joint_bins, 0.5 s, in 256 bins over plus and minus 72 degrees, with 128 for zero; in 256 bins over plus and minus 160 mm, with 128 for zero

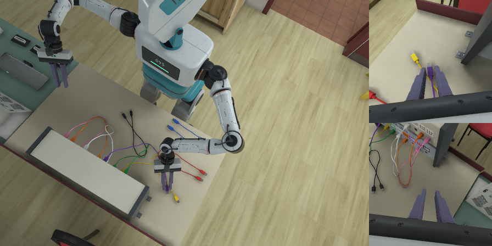R joints 111 88 -93 118 100 -75 -1, 445 -344 1029, 42 27 -87, 55 -84 0, 24. L joints 91 48 -120 111 41 -76 118, 524 327 808, 48 38 -79, 62 -78 0, 24. Torso joints 337. Base. Camera 711 346 2099, -38 -10 -92, -54 83 13

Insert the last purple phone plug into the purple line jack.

128 128 128 128 128 128 128 47 126 127 128 126 127 128 130 0 128 128 128 128
